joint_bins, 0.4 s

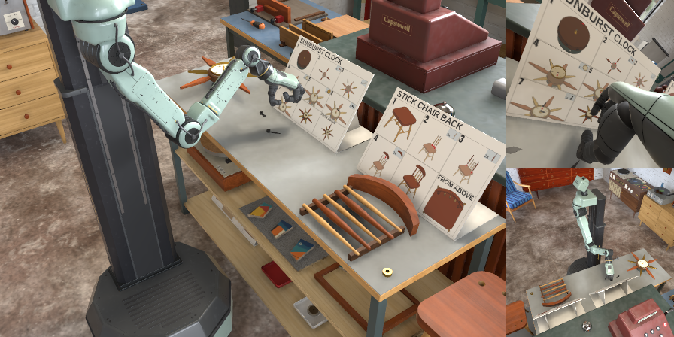R joints -102 23 101 -21 -89 29, 11 625 98, 1 6 -100, 39 92 6, 21, tips 22 28 129, 23 84 130, 8 52 90, -13 49 80. Torso joints 582. Base. Camera 1467 -333 1105, -70 38 -60, 51 86 -5

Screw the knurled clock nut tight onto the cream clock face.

128 128 128 128 128 128 47 128 128 128 128 128 128 128 128 128 128 128 128 128 190 128 127
